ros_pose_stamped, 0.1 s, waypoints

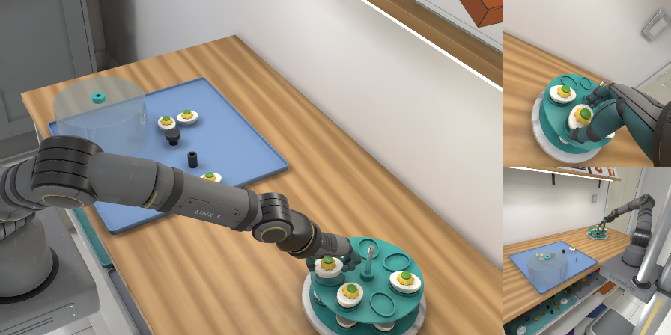R 546 -279 108, 14 18 -97, 90 -44 4, 44, tips 12 9 105, 20 66 106, 5 66 105. Base. Camera 15 -928 1021, 38 67 -64, 87 -49 0
pose: {position: {x: 0.5463, y: -0.2794, z: 0.1085}, orientation: {x: -0.842, y: -0.528, z: -0.106, w: 0.041}}
gripper: {position: 0.0440}
thumb: {thumb_x: 0.0124, thumb_y: 0.0092, thumb_z: 0.1048}
index: {index_x: 0.0200, index_y: 0.0661, index_z: 0.1055}
middle: {middle_x: 0.0055, middle_y: 0.0656, middle_z: 0.1050}
base: {forward: 0.0000, left: 0.0000, turn_left: 0.000}

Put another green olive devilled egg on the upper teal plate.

pose: {position: {x: 0.5478, y: -0.2807, z: 0.1046}, orientation: {x: -0.839, y: -0.530, z: -0.114, w: 0.053}}
gripper: {position: 0.0403}
thumb: {thumb_x: 0.0126, thumb_y: 0.0118, thumb_z: 0.1047}
index: {index_x: 0.0199, index_y: 0.0652, index_z: 0.1054}
middle: {middle_x: 0.0055, middle_y: 0.0652, middle_z: 0.1056}
base: {forward: 0.0000, left: 0.0011, turn_left: 0.000}
